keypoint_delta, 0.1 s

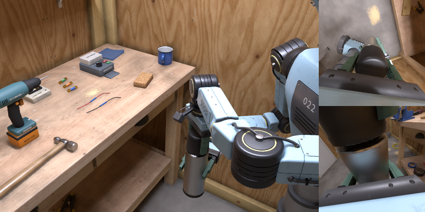R 123 737 717, -49 21 -85, -87 1 50, 72. L 130 630 735, 0 100 0, -36 0 93, 73. Camera 728, 1 56 83, 100 -1 0

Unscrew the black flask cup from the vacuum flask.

R501498499490500506507499496 L501500500473500470528501531
